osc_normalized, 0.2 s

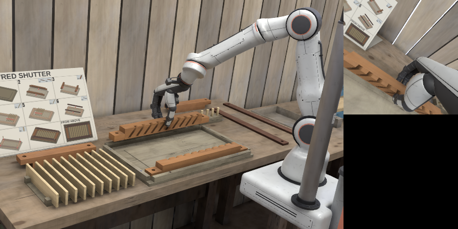R 608 200 102, 0 -1 -100, 100 -2 0, 33, tips 21 38 176, 34 93 178, 9 93 178, -15 61 80, -31 59 72. Base. Camera -683 1324 725, 70 -63 -33, -64 -76 11

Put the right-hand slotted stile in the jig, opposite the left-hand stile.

[0.002, 0.011, -0.007, -0.012, 0.002, 0.012, 0.72, 0.000, 0.000, 0.000, 0.000, 0.000, 0.000, 0.000, 0.000, 0.000, 0.000, 0.000, 0.000, 0.000, 0.000, 0.000, 0.000, 0.000, 0.000]
